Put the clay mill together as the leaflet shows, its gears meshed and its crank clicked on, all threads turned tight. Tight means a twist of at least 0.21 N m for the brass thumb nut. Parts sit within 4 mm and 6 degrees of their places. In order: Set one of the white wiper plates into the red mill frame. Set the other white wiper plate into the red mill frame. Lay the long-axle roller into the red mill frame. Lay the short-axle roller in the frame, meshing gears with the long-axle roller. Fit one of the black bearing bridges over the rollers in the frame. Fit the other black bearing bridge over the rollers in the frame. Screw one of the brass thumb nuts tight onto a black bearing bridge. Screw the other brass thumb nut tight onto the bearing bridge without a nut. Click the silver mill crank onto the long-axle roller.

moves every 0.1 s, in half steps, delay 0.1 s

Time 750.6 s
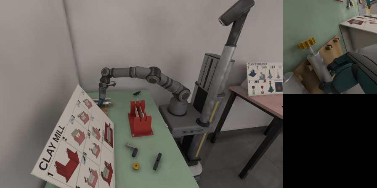C529 R435626442456589510518520404022t512521604i518555606m503556605e524572446

R500496500t503526491i499486495m500491497
R500478500m500490496
R504454498500504500500t503524491
R521424489496514500500
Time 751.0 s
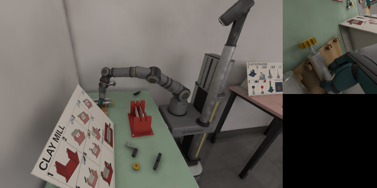C529 R435625442456589510518520404019t513524605i517555605m503555606e524572446

R542406477492526502500
R570400463486542503500
R588406453483554504500
R601418447481562505500
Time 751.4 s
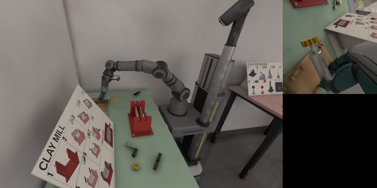C529 R440612439456589512506517402019t513524605i517555605m503555605e533562444

R604432446480564506500t501523491
R599446450482560506500
R591458455485554505500
R582466459486550503500
